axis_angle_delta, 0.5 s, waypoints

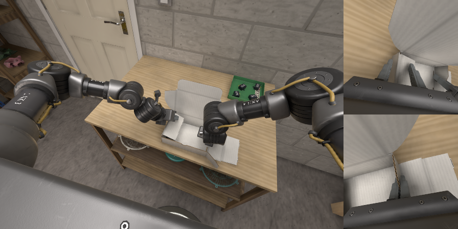R 520 -59 20, 47 -6 -88, -12 -99 0, 2. L 550 140 68, 54 -30 -79, -11 -95 28, 43. Base. Head 15 52. Camera 115 21 668, 59 16 -79, 27 -96 0

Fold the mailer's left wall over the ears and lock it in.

right position: -0.1 0.1 -0.6; rotation: 0.32 0.92 0.21 1.4; gripper: 0.0
left position: 0.1 -0.2 -5.0; rotation: 0.98 0.21 -0.04 17.5; gripper: 0.1
base: 0.0 0.0 -0.1
